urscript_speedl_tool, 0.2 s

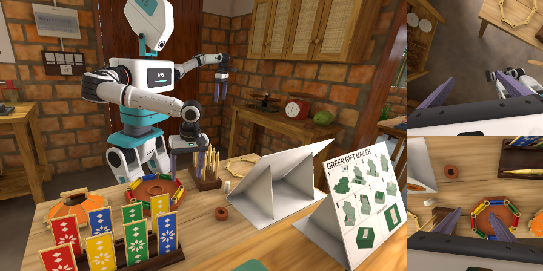R -42 408 654, -5 99 13, -94 0 -33, 85. L 125 237 1358, 0 100 0, -44 0 -90, 128. Base. Camera 538, 2 35 94, 100 -6 0

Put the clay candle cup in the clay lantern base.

speedl(in_tool([0.045, -0.027, 0.024, 0.11, -0.05, 0.71]), a=5) # right
rq_move(86) # right
speedl(in_tool([0.000, 0.000, 0.000, 0.00, 0.00, 0.00]), a=5) # left
rq_move(0) # left
set_base([0.000, 0.000, 0.00])
